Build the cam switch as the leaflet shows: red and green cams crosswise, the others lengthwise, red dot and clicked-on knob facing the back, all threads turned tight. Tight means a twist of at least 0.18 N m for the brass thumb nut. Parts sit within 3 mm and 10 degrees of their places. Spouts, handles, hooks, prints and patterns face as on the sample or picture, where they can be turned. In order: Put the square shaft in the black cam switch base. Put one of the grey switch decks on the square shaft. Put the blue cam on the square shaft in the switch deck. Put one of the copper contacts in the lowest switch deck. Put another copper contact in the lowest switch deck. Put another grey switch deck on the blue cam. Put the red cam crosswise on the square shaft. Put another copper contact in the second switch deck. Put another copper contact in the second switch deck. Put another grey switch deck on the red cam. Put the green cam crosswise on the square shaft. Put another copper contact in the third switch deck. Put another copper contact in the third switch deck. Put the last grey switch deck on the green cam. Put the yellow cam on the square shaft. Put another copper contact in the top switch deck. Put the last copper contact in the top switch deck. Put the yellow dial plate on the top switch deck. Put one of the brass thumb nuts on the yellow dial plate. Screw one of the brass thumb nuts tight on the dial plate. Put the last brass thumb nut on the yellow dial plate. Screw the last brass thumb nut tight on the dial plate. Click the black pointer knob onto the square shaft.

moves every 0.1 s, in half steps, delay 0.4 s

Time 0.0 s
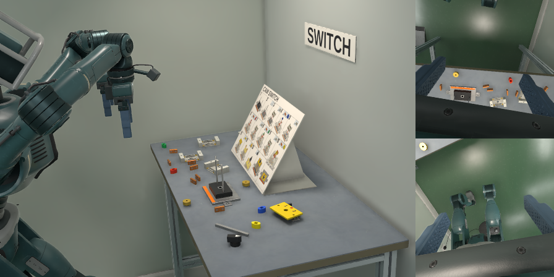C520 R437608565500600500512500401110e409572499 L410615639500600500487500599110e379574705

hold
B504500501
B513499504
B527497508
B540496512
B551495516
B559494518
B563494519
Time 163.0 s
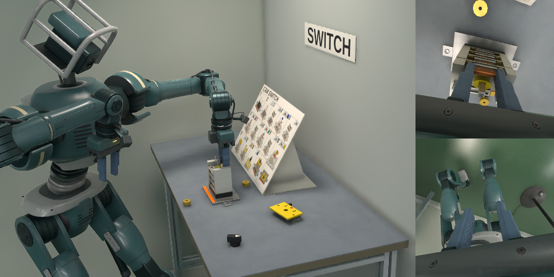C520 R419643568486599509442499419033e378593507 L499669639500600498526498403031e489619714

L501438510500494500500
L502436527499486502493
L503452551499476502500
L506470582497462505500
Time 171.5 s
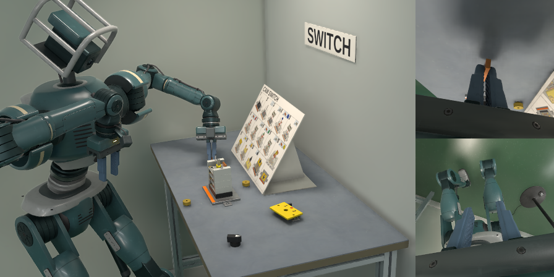C520 R419643568486599509442499419033e378592507 L488689690496590456600500492005e428617750

hold
L500500500
hold
L500500500500500500514
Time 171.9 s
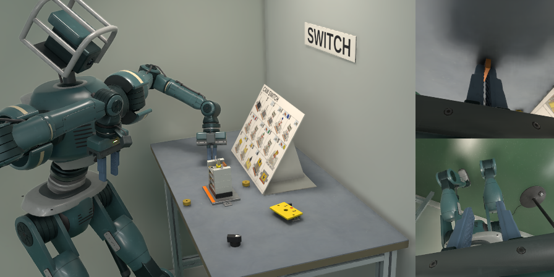C520 R419643568486598509442499419033e378592507 L488693690497590456600500493005e429617750

hold
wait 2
L500498500
L500488500
L500474500
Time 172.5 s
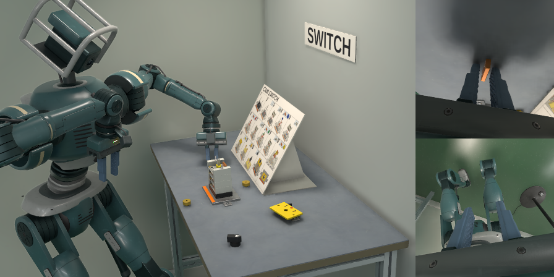C520 R419643568486598509442499419033e378592507 L488693690497590456600500493019e430617750

L500454500500498500500
L500442500502492499526e477498501
L502450501506482500500
L504466501511472501500
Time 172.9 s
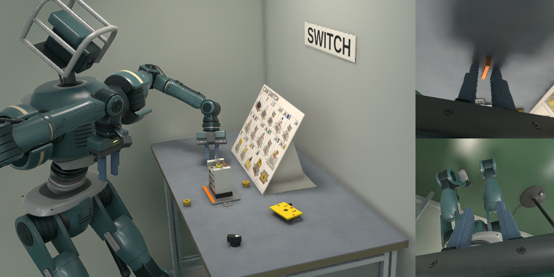C520 R419643568486598509442499419033e378592507 L488692690497590456600500493019e429617750

L505484503515460502500
L505494503520448502500
L504498505523440506500e514484498
L503500503524438509500
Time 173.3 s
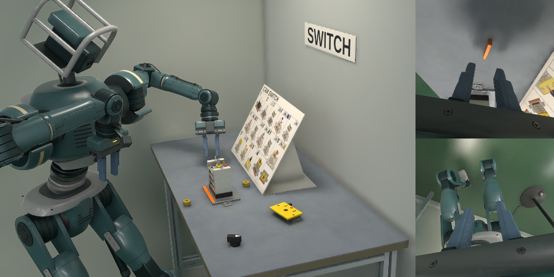C520 R419643568486599509442499419033e378592507 L489681690501591459600500501033e425616750

L503500503522436512500
L501500504521436514500
L499498504518436518500e547502496
L499498502516438518500
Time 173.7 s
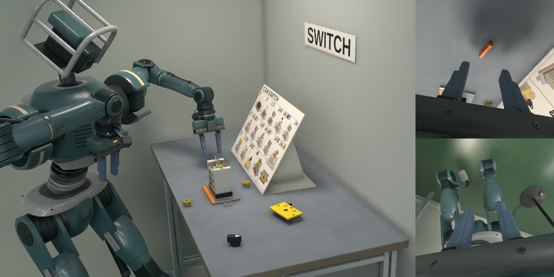C520 R419643568486598509442499418033e378592507 L489680691510596475592501538045e425612750

L497498503515438521500
L496498501513436521500
L496498499511440522500
L496502499508448520500
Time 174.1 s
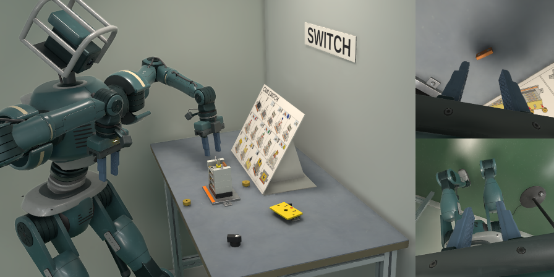C520 R419643568486599509442499419033e378592507 L489680692505600493566502575045e435610749

L498512499505460515500
L498522499501472510500
L498528499500486506500e511508496
L500526500501494502500
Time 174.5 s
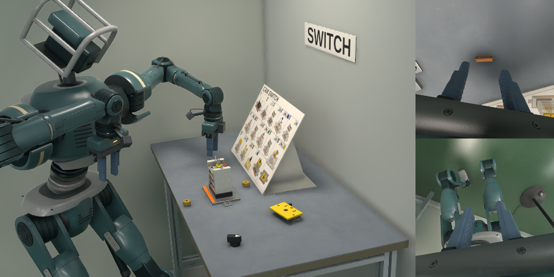C520 R419643568486599509442499418033e378592507 L489679692490600502528501596045e445611747

L500516500
L500506500
hold
hold
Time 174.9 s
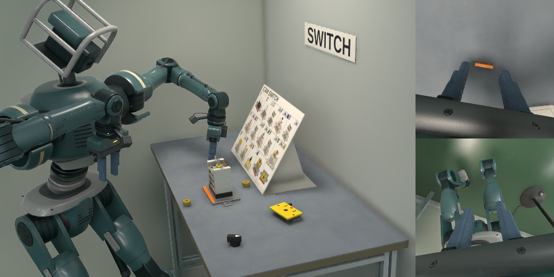C520 R419643568486598509442499419033e378592507 L488684692483599501511501599045e449611746

L500510500500496500500
L500522500501494502500
L501532502
L501532502500498500500
L500524500
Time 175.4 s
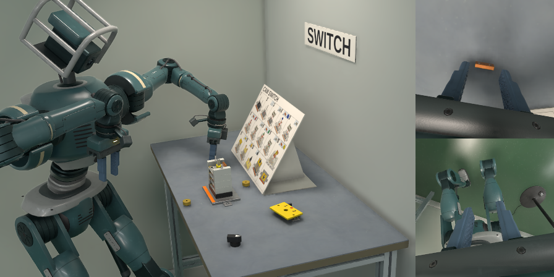C520 R419643568486598509442499419033e378592507 L488685692483599501510501599045e449612746

L499514498
hold
hold
hold
